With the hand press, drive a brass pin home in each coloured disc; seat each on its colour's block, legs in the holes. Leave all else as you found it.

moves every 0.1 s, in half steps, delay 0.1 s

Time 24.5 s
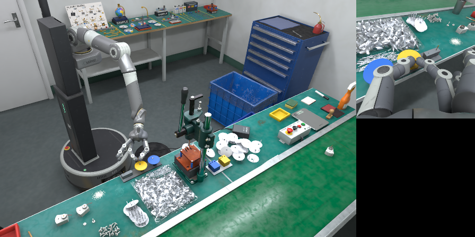C538 R450779515506544410400496492000t500487676i530610668m500510678r470610668e418665621

R499500498
R502500499
R500502500
hold
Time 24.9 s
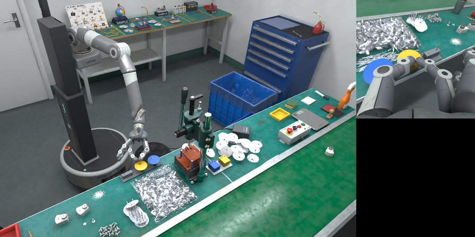C538 R450779515506544410400497492000t500487676i530610668m500510678r470610668e418665621

R500502500
R500504500
hold
R498504501
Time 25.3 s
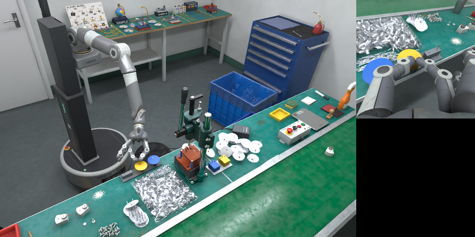C538 R450780515506544410400497492000t500487676i530610668m500510678r470610668e418666621

hold
hold
hold
R501502502
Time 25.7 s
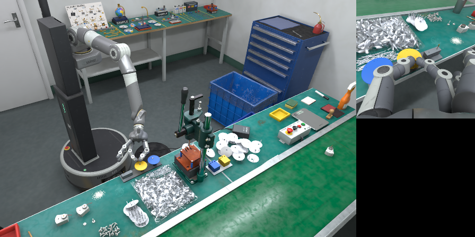C538 R450780515506544410400496492000t500487676i530610668m500510678r470610668e418666621

R501504502t500502499m500496498
R500504500t500501500m500499500
R500504500t500499500m500501500
Rt500498500m500502500
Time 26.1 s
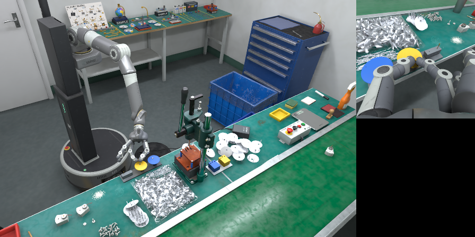C538 R450781515506544410400496492001t500487676i530610668m500510679r470610668e418667621

Rt500496500m500503500
Rt500495500m500504500
R499500504t500489500i500507495m500512500r500507495
R498500513t500482500i500511492m500519500r500511492
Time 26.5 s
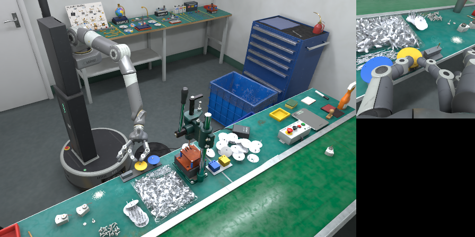C538 R450782515506544410400496492012t500481676i530612667m500516679r470612667e418667621

R496500522i500511492r500511492
R493500525501496502500i500507494r500507494
R492502521502490501500t500495499i500504497m500504499r500504497
R489502512507482502500
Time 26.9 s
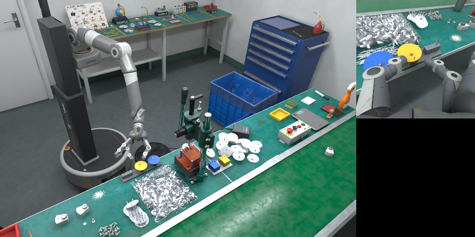C538 R449782520509545411401496488042t500466676i530623659m500531678r470623659e419664623

R485502505511476503500i500502498r500502498
R482506503513470502500m500501500
R484508503513468502500
R485510500513470502500
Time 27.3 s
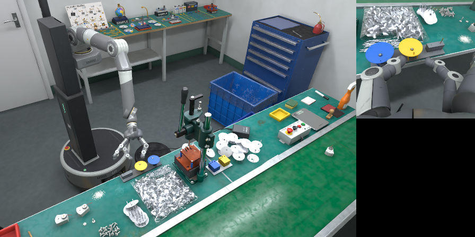C538 R446783521526552419406496467044t500465676i530624657m500532678r470624657e413657616

R489512497513470500500
R494518493508474500500
R500522492504478501500
R502520493502484501500
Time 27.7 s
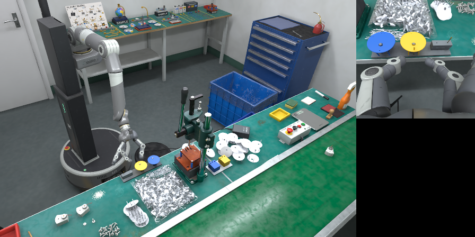C538 R445787520540557428414497450044t500465676i530625657m500532678r470625657e404657607

R501512496500490500500
R499506498
hold
hold
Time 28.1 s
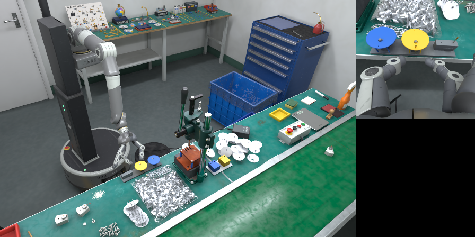C538 R445789520543557430416497446044t500465676i530625657m500532678r470625657e402659605

hold
R501498498
R503500495
R506500492
R509500489
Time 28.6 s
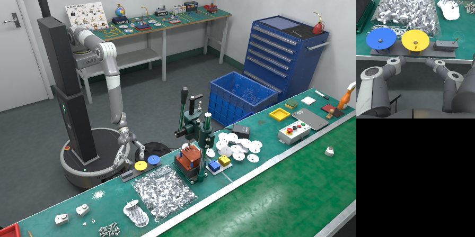C538 R445789519543557430416497446044t500465676i530625657m500532678r470625657e402659605

R512500484
R514502483
R514502483
R512502484
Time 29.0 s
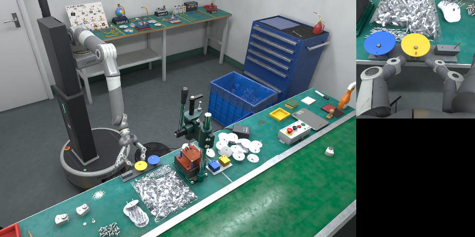C538 R448789515543557430416497446044t500465676i530625657m500532678r470625657e402662605

R507500489
R504500493
hold
R500500500502502499500
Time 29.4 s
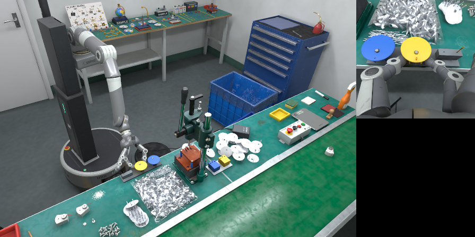C538 R450790513543557430416497446044t500465676i530625657m500532678r470625657e402663604

Rt500504500m500496500
hold
Rt500505500m500496500
Rt500504500m500496500
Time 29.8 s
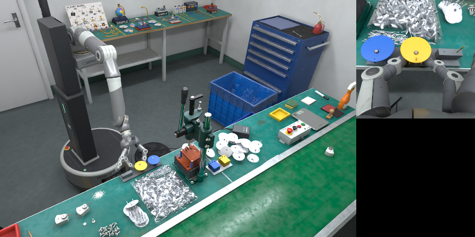C538 R450790513542558430415498447038t500468676i530625657m500529678r470625657e402663605

Rt500504500m500496500
Rt500504500m500496500
Rt500504500m500496500
Rt500501500i500499501m500497499r500499501
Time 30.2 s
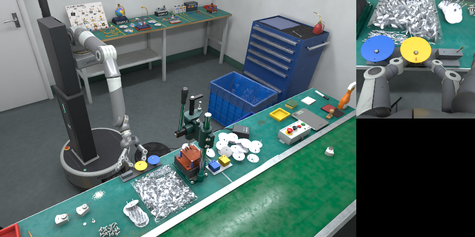C538 R450790513542558430415498447031t500472676i530625657m500526678r470625657e402663605

Rt500503499i500494505m500493498r500494505
Ri500493506r500493506
Rt500505499i500492506m500492498r500492506
Ri500492506r500492506
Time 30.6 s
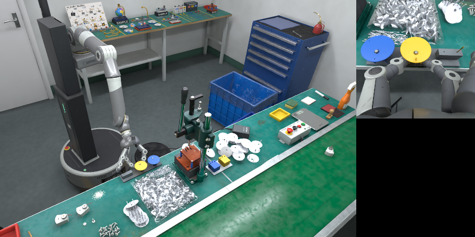C538 R450790513542558430415498447030t500472676i530619661m500525678r470619661e402663605

Ri500492506r500492506
Ri500492505r500492505
Ri500492505r500492505
R500498500i500492505r500492505
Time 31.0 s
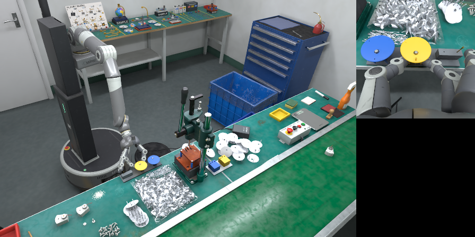C538 R450790513542558430415498447029t500472676i530609668m500525678r470609668e402663605

R500496500i500493504r500493504
R500492500
R500488500
R500488500
